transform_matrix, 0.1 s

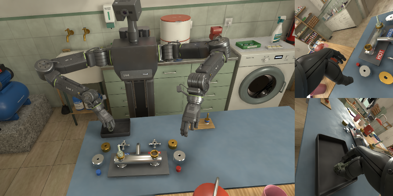R 387 -159 33, 0 0 -100, 66 75 1, 18, tips 12 21 104, 19 52 105, 6 51 105, -8 36 47, -18 35 43. L 592 215 187, 0 1 -100, -90 44 0, 51, tips 12 -8 105, 20 -71 105, 5 -71 105, -9 -34 55, -18 -33 50. Base. Camera 1136 67 735, -82 -1 -57, 3 100 -6
right matrix: -0.755 0.656 0.003 0.387 0.656 0.754 0.004 -0.159 0.001 0.005 -1.000 0.033; gripper: 0.018; thumb: 0.012 0.021 0.104; index: 0.019 0.052 0.105; middle: 0.006 0.051 0.105; ring: -0.008 0.036 0.047; little: -0.018 0.035 0.043
left matrix: -0.437 -0.899 0.000 0.592 -0.899 0.437 0.006 0.215 -0.005 0.003 -1.000 0.187; gripper: 0.051; thumb: 0.012 -0.008 0.105; index: 0.020 -0.071 0.105; middle: 0.005 -0.071 0.105; ring: -0.009 -0.034 0.055; little: -0.018 -0.033 0.050
base: 0.000 0.000 0.000

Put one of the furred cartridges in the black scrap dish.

right matrix: -0.754 0.657 0.002 0.387 0.657 0.754 0.004 -0.159 0.001 0.004 -1.000 0.031; gripper: 0.005; little: -0.018 0.034 0.043
left matrix: -0.458 -0.889 -0.001 0.579 -0.889 0.458 0.006 0.222 -0.005 0.004 -1.000 0.184; gripper: 0.042; thumb: 0.013 -0.013 0.105; index: 0.019 -0.069 0.105; middle: 0.005 -0.068 0.105
